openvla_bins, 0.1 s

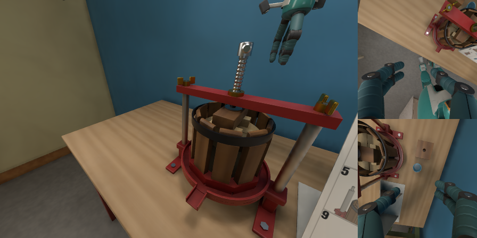R 282 -171 354, 0 88 47, 42 -43 80, 71, tips 0 -45 146, 12 44 147, -12 44 147. L -120 -162 141, 1 88 47, 97 11 -21, 54, tips 0 36 145, 12 -35 147, -12 -35 146. Base. Head 0 28. Camera 345, 0 -88 -47

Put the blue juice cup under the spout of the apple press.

126 140 135 128 127 128 146 128 128 128 128 128 128 128 128 128 128 128 128 128 128 128 109 128 128 128 128 128 128 128 128 128 128 128 128 128 128
